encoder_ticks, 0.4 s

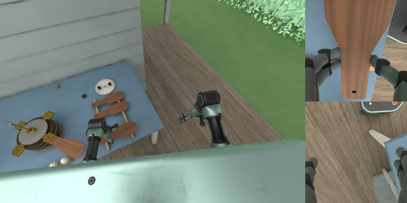R joints -9 10 119 10 -109 -85, 358 -271 246, 0 0 -100, 0 100 0, 126, tips 0 -75 146, 12 74 147, -12 74 147. L joints -10 3 90 3 -80 22, 353 254 84, 0 0 -100, -93 -37 0, 43, tips 0 30 145, 12 -30 146, -12 -30 146. Torso joints 932. Base. Camera 118 -7 917, 50 -5 -87, -10 -99 0
1945,2159,3399,2165,804,1080,126,0,-75,146,12,74,147,-12,74,147,1938,2081,3073,2083,1135,2295,43,0,30,145,12,-30,146,-12,-30,146,932,0,0,2048

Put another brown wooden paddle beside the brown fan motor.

1946,2158,3398,2164,804,1080,126,0,-75,146,12,74,147,-12,74,147,2003,2178,3170,2207,945,2625,28,0,5,136,12,-9,140,-12,-9,140,932,0,0,2048
